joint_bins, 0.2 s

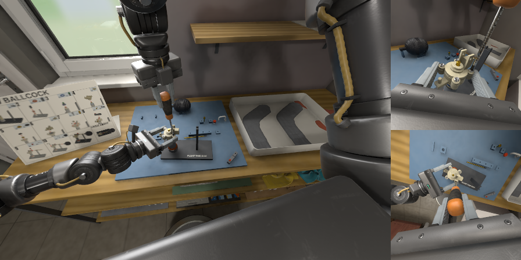R joints 135 2 -109 95 -70 44 -17, 465 -24 1150, 0 -1 -100, 34 -94 1, 28. L joints 60 39 -90 125 2 -26 -117, 488 -9 966, 46 -86 -22, -88 -47 0, 72. Torso joints 705. Base. Head -16 50. Camera 125 -21 1397, 62 -18 -76, -28 -96 0

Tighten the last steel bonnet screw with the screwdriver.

121 129 139 125 114 123 201 1 128 128 128 128 128 128 128 143 128 128 128 128 128 128
